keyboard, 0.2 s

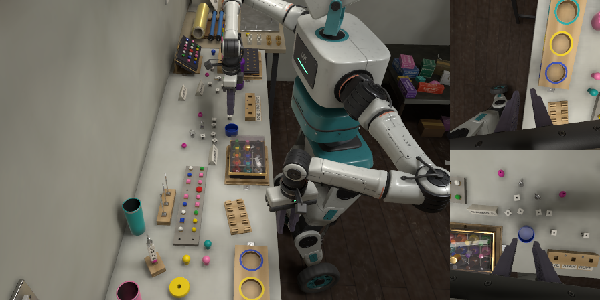R 23 895 1194, 1 100 -1, 11 0 99, 36. L 174 907 637, 0 100 0, -98 0 -22, 25. Base. Camera 1029, 0 69 73, 100 0 0

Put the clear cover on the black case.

R> a13 f2 w45
